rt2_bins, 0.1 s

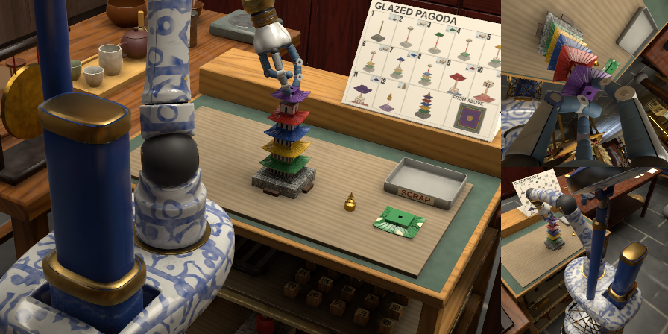R 508 -16 1073, -3 -44 -90, 0 -90 44, 25, tips 0 16 116, 20 9 150, -21 10 151. Base. Camera -944 -722 1777, 76 42 -50, 50 -87 4

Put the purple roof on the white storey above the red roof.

0 128 128 123 128 128 128 237 128 128 128 128 128 128 128 128 128 128 128 128
